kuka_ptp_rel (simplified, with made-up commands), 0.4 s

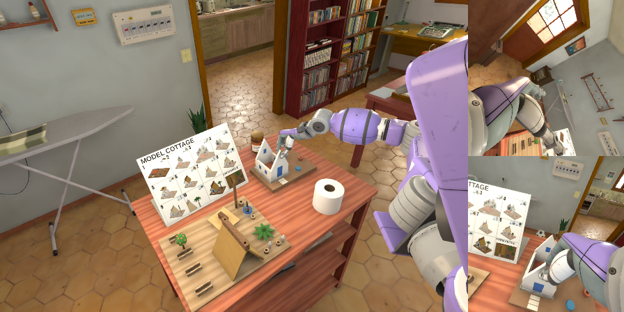R joints 127 123 -105 94 79 -42 40, 294 -676 956, 32 18 -93, 53 -85 2, 0, tips 15 36 124, 16 54 125, 6 45 63, -10 43 56. L joints 75 45 -11 135 63 -73 126, 481 96 1269, 29 -95 -5, -90 -29 31, 96, tips 15 12 123, 21 -106 124, 4 -106 125, -13 -107 122. Torso joints 430. Base. Camera 379 162 1597, 10 -79 -61, -100 -7 -7

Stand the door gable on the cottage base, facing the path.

R: PTP_REL {A1 -0.42, A2 0.14, A3 2.77, A4 0.41, A5 0.89, A6 -2.29, A7 -0.72}
R: GRIP(3.7)
R: SET_thumb({thumb_x -2.3, thumb_y -16.0, thumb_z 4.3})
R: SET_index({index_x -2.1, index_y 16.8, index_z 5.3})
L: PTP_REL {A1 0.30, A2 0.04, A3 0.08, A4 -0.02, A5 0.17, A6 -0.13, A7 0.06}
SET_torso({t1 -1.0})
